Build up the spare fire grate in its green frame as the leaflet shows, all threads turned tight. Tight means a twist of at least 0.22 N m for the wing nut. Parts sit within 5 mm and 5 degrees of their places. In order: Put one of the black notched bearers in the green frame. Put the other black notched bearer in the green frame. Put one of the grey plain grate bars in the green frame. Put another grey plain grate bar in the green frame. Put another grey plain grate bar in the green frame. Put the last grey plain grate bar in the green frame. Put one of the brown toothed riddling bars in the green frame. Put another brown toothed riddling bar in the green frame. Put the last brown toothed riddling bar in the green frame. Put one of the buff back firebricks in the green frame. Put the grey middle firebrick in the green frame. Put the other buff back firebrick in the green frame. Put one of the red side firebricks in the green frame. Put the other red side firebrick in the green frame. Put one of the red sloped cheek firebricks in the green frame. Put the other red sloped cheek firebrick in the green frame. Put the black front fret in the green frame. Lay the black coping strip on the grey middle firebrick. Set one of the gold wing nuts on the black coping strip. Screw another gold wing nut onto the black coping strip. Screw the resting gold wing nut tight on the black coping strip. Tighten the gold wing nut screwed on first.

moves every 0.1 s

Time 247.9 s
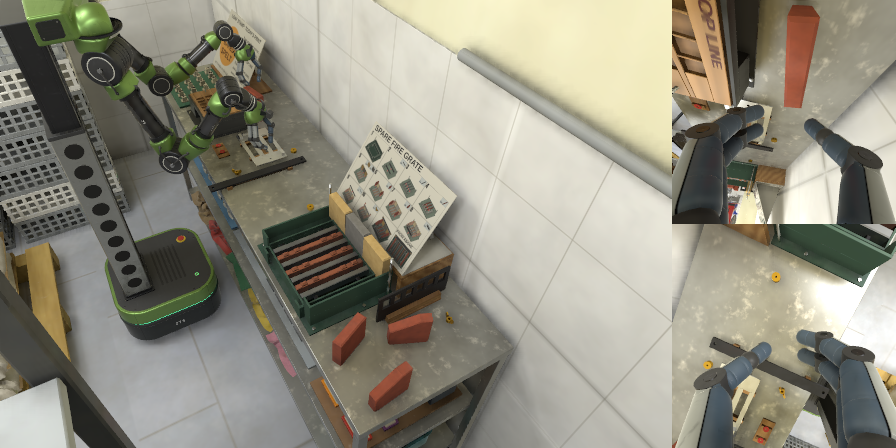C545 R438751602526595485449500414028t500477645i512522646m488522646e357762596 L403771747523590464578506563044t500531646i512470647m488470647e311756715

L488524526494497494500
L494520512497499497500
L498512503
hold
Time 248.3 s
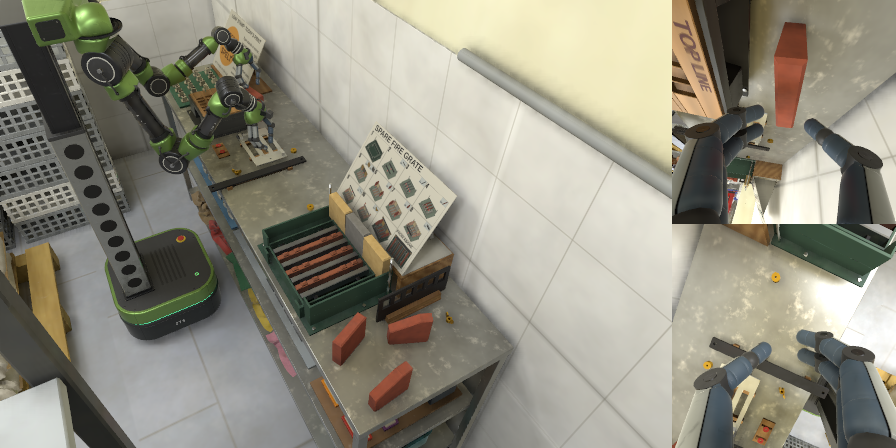C545 R438751601526595485449500414028t500477645i512522646m488522646e357762596 L402778751527588460577506564044t500531646i512470647m488470647e306757717

hold
hold
hold
L499504499
L500509498
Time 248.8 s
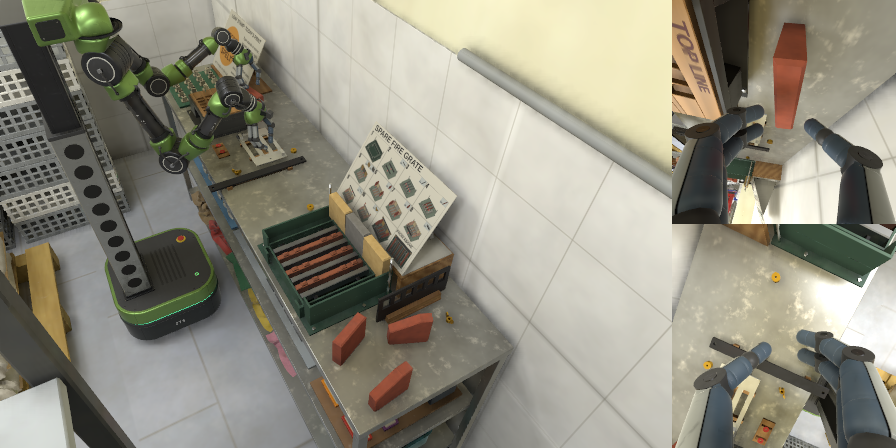C545 R438751601526595485449500414028t500477645i512522646m488522646e357762596 L402778751527588461577505564044t500531646i512470647m488470647e306757716

L500517497500499501500
L500522498
L500524499
L500523500t500496500i500503500m500504500
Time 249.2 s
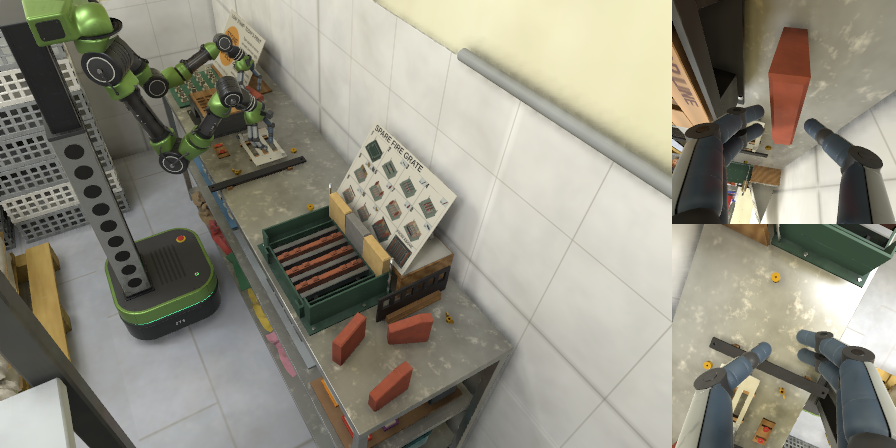C545 R438751601526595485449500414028t500477645i512522646m488522646e357762596 L402786751526588461576506565044t500531646i512470647m488470647e305758715

L499518499t500495499i500504499m500504499
L499513499t500497500i500503500m500503500
Lt500495499i500504499m500504499
L499502500t500500501i500501500m500501500
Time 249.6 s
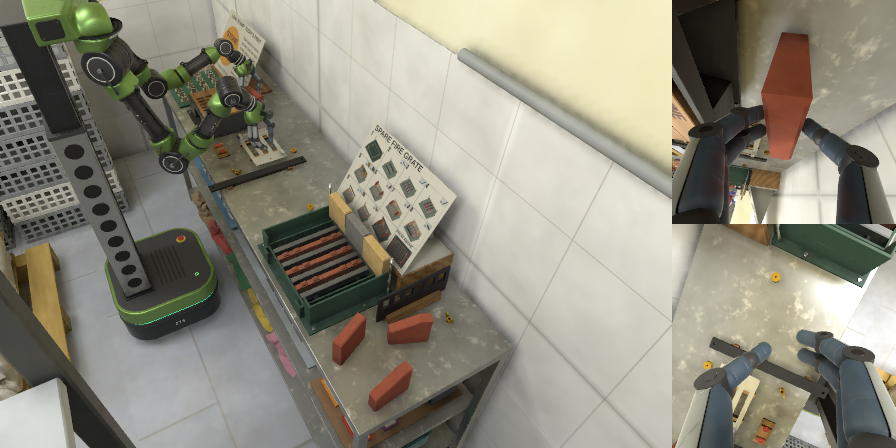C545 R438751601526595485449500414028t500477645i512522646m488522646e357762596 L402790751526588461576506565035t500526645i512474646m488474646e304759714

Lt500501500
Lt500497500i500503500m500503500
Lt500494500i500504500m500504500
Lt500495500i500505500m500504500
Lt500495500i500504500m500504500
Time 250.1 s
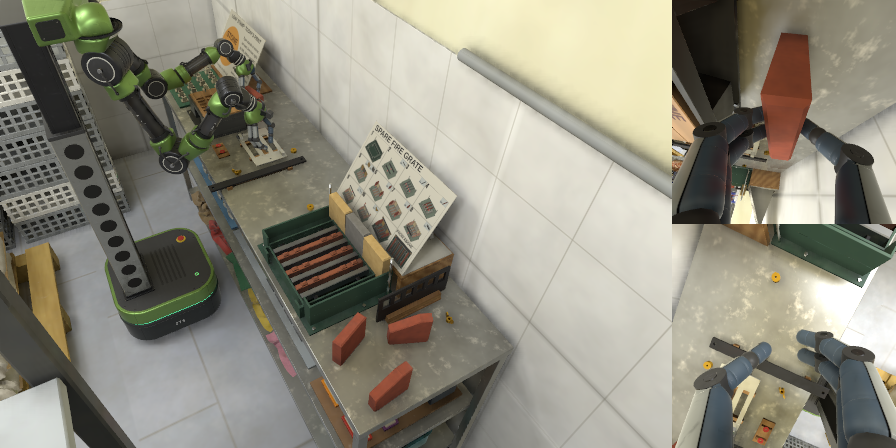C545 R438751601526595485449500414028t500477645i512522646m488522646e357762596 L402790751526588461576506565028t500523646i512478647m488478647e304759714

Lt500501500i500504500m500504500
Lt500495498i500503499m500502499
Lt500487495i500509497m500508497
Lt500478491i500514495m500514495
Lt500477490i500516494m500516494
hold
Lt500479491i500517494
hold
Lt500480492
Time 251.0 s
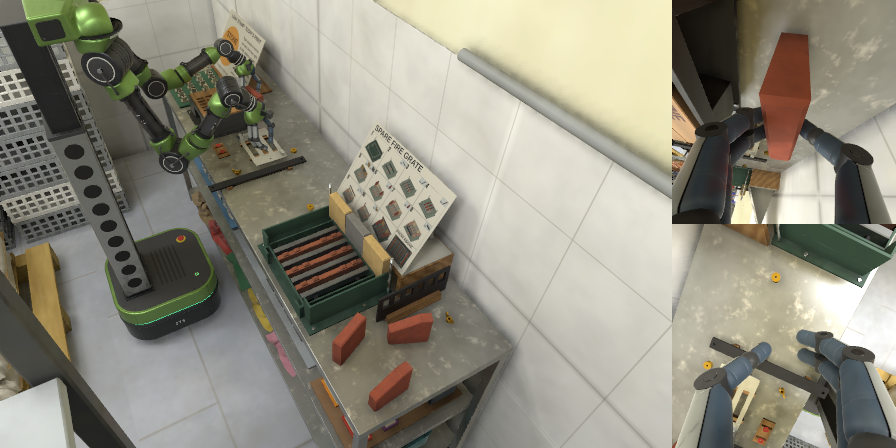C545 R438751601526595485449500414028t500477645i512522646m488522646e357762596 L402791751526588461576506565024t500520644i512479646m488479646e304759714

hold
L499498500
L499494500
L499489500
L499478500
L499468500
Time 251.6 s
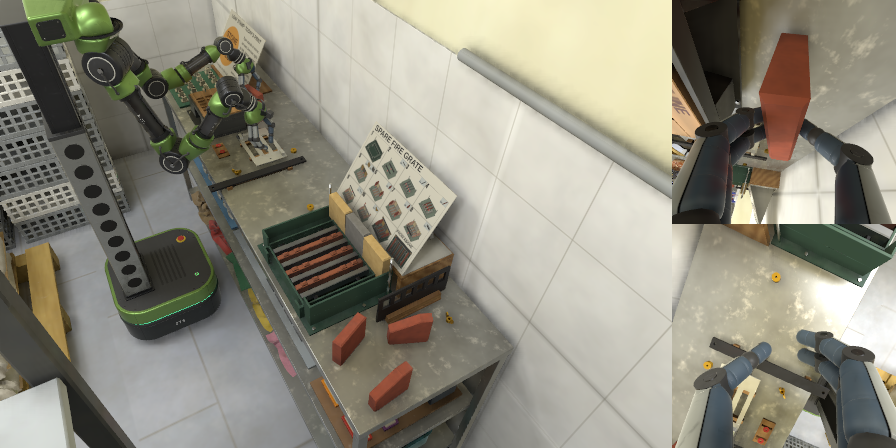C545 R438751602526595485449500414028t500477645i512522646m488522646e357762596 L402787751526588461576506565024t500520644i512479646m488479646e304759715

L497459501501499499500
L497457502
L496456503500497500500
L496457504500496500500
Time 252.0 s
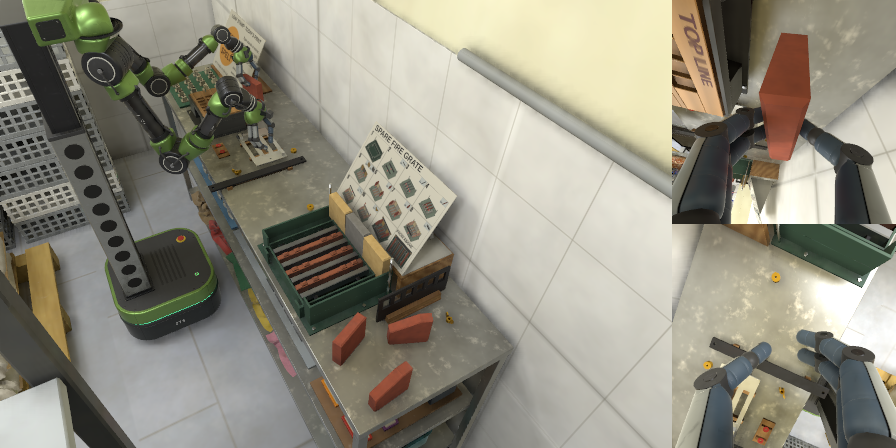C545 R438751601526595485449500414028t500477645i512522646m488522646e357762596 L402774751527588462575505566024t500520644i512479646m488479646e306757716

L495458505500495500500
L495458506500494500500
L494458507500493500500
L493459508500491500500
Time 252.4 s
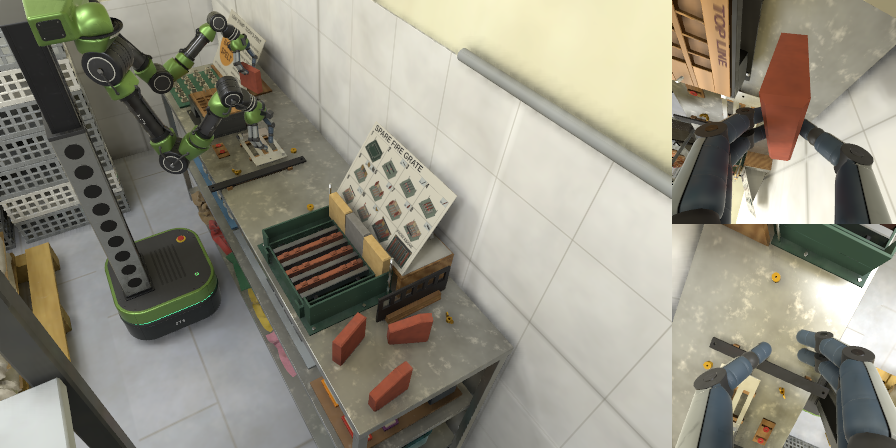C545 R438751601526595485449500414028t500477645i512522646m488522646e357762596 L400760754530588464570505572024t500520644i512479646m488479646e309755719

L491459509500489500500
L490458511500488500500
L489458513500486500500
L488458516500483500500
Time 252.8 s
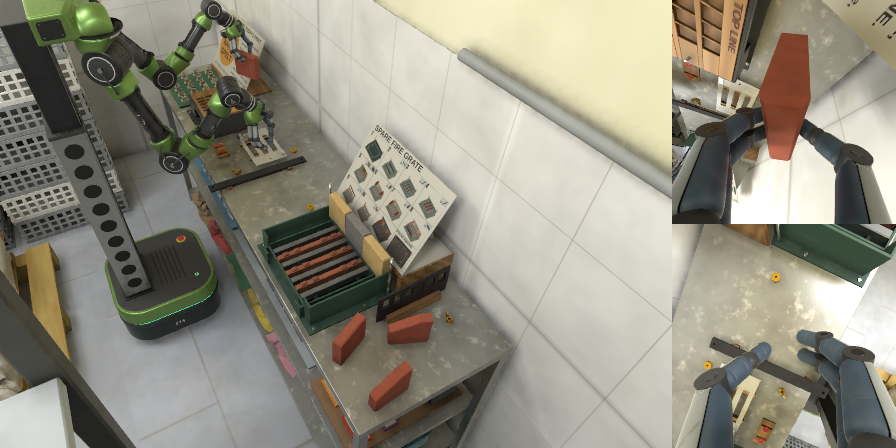C545 R438751601526595485449500414028t500477645i512522646m488522646e357762596 L398749757535588468560505580024t500520644i512479646m488479646e313752722

L486459518500479500500
L484460521500476500500
L482466522500475500500
L483474521500476500500
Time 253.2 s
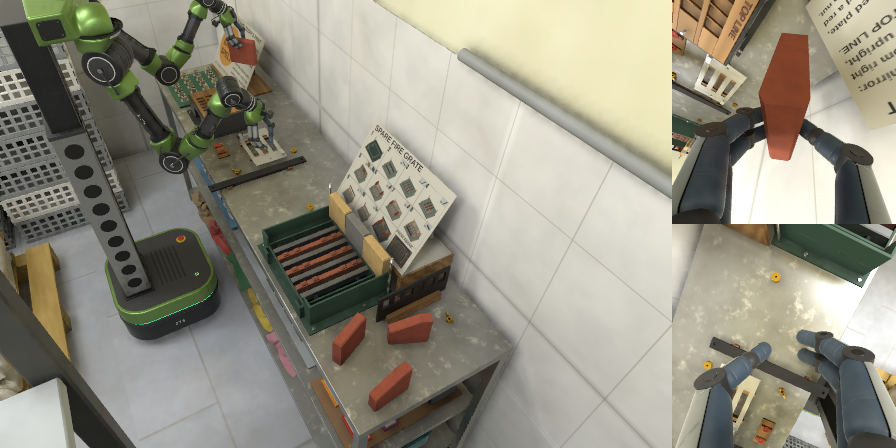C545 R438751601526595485449500414028t500477645i512522646m488522646e357762596 L393735765543588480533505594024t500520644i512479646m488479646e316749725

L486487516500482500500
L491496510500488500500
L495500505500494500500
hold
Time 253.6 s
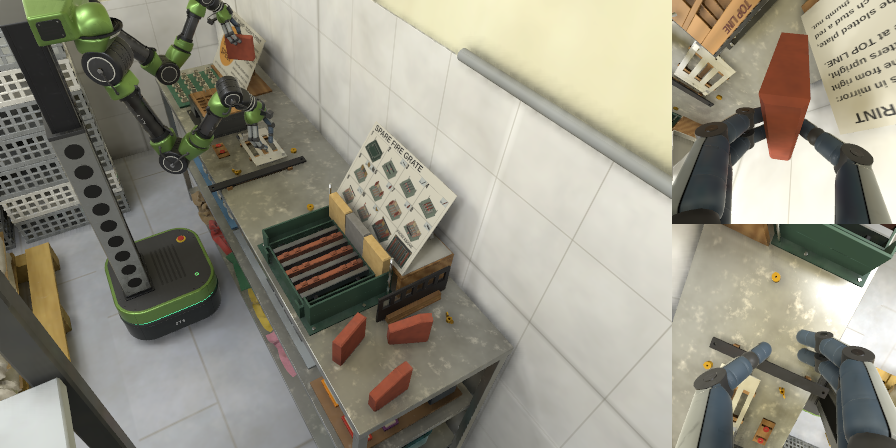C545 R438751602526595485449500414028t500477645i512522646m488522646e357762596 L390734769545588486519505598024t500520644i512479646m488479646e316749726

L498498500
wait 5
L498497498
hold
hold
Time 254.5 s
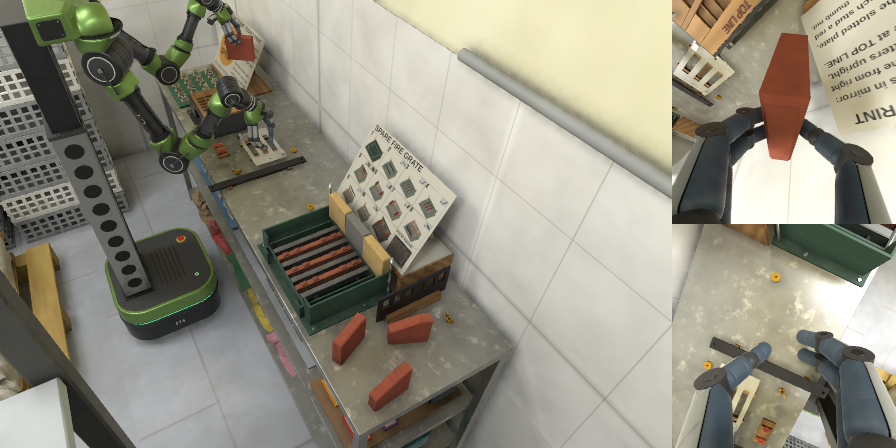C545 R438751602526595485449500414028t500477645i512522646m488522646e357762596 L390734769545588486519505598024t500520644i512479646m488479646e316749726

hold
hold
B500498500
B499494500
B499489500
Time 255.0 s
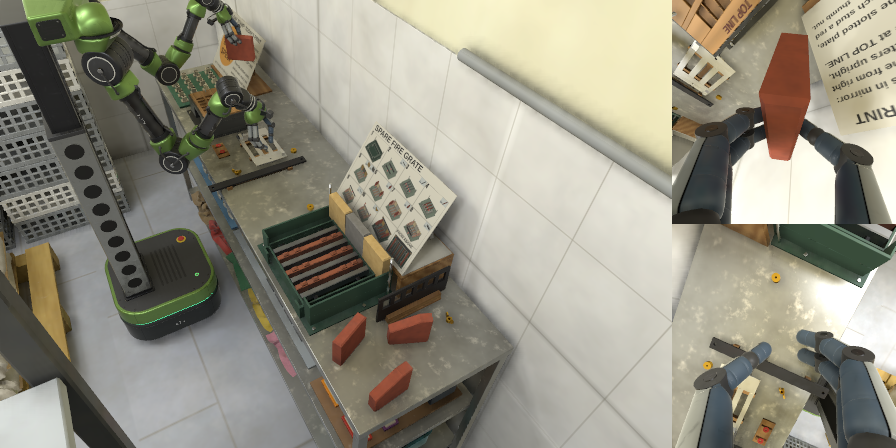C545 R438751601526595484449500414028t500477645i512522646m488522646e357762595 L390734768545588486519506598024t500520644i512479646m488479646e316749725

B498484500
B498479500
L500496497t500481493i500518493m500517494 B497475500
B497471500
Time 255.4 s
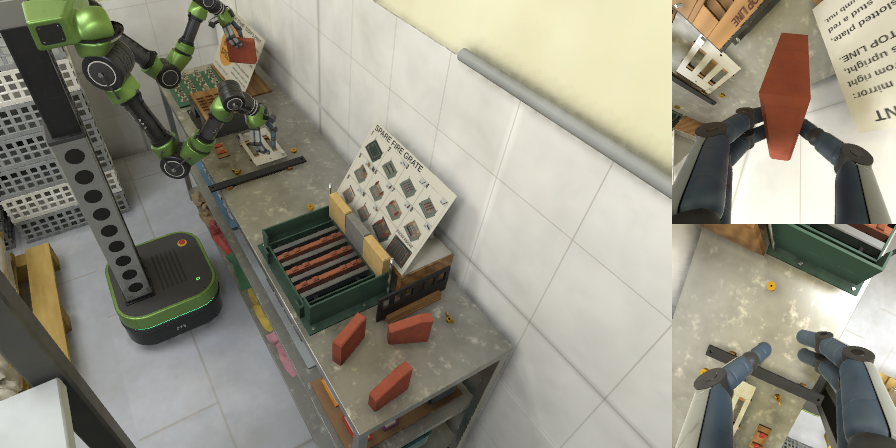C545 R441751595526595485449500414028t500477645i512522646m488522646e360762587 L393734762545588486519506598024t500520644i512479646m488479646e319749717

B496467499
B496462499
B495458500
B495454500
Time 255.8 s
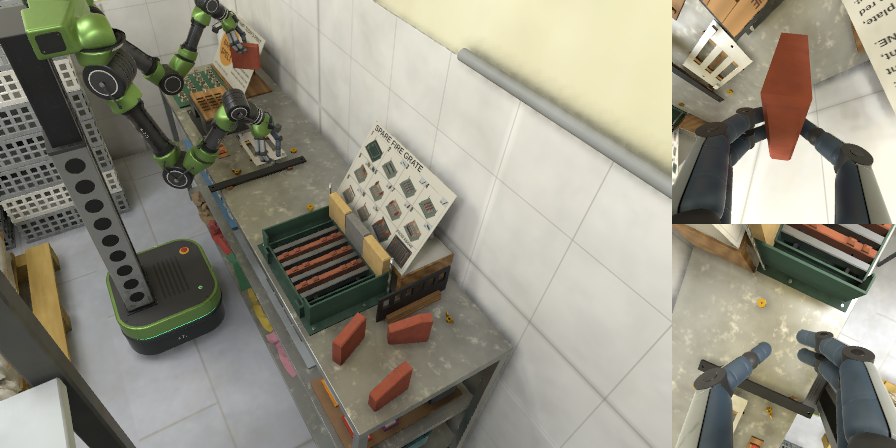C545 R447751580526595484448500414028t500477645i512522646m488522646e366762573 L400734747545588486519506598024t500521645i512480646m488480646e326749703

B494451500
B494447499
B494444500
B494441499
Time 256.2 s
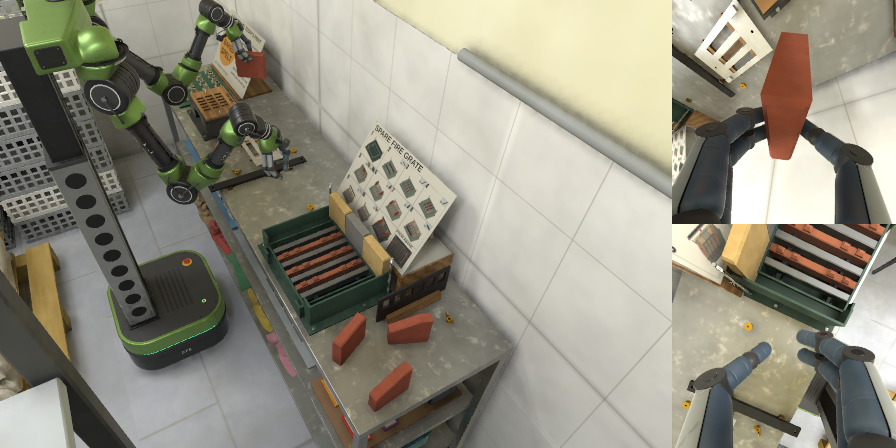C545 R454751562526595484448500414028t500477645i512522646m488522646e375762553 L407734729545588486519506598024t500521645i512480646m488480646e334749683

B493438500
B492435499
B492433500
B492431499
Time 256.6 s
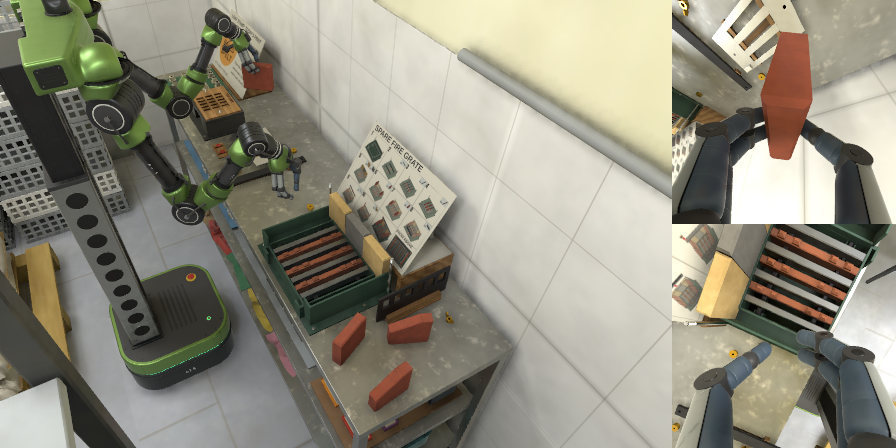C545 R465751538526595484448500414028t500477645i512522646m488522646e385762529 L418734705545588486520506598024t500521645i512480646m488480646e345749659

B492429500
B492427499
B492426499
B492425499
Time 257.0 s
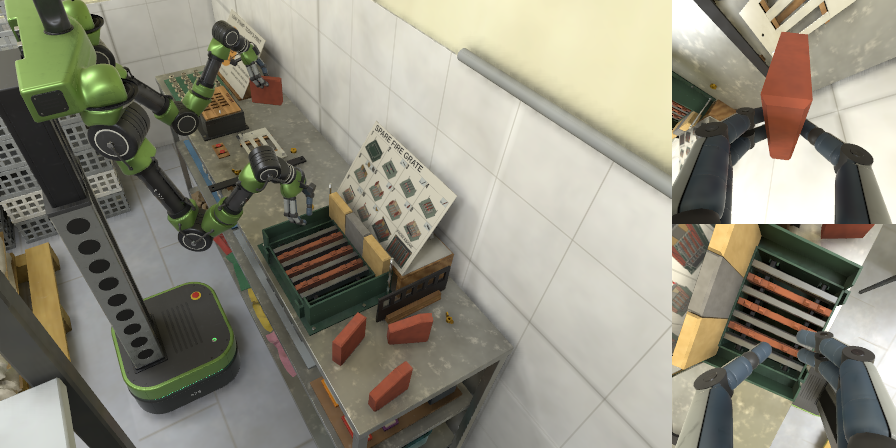C545 R478751506526595484448500415028t500477645i512522646m488522646e397762501 L431734674545588486520506598024t500521645i512480646m488480646e357749631

B492424500
B491424500
B491424500
B491424499
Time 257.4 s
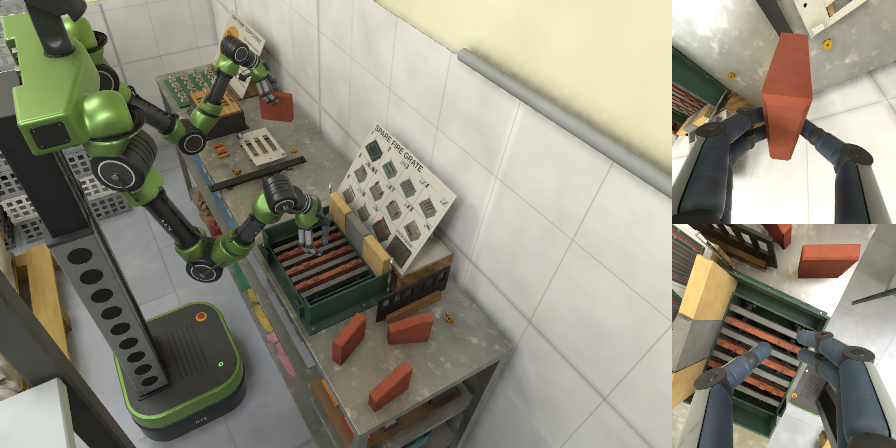C545 R490751477526595485448500415028t500477645i512522646m488522646e409762472 L444734645545588486520505598024t500521645i512480646m488480646e369749602

B492424499
B492425499
B492426500
B492427500
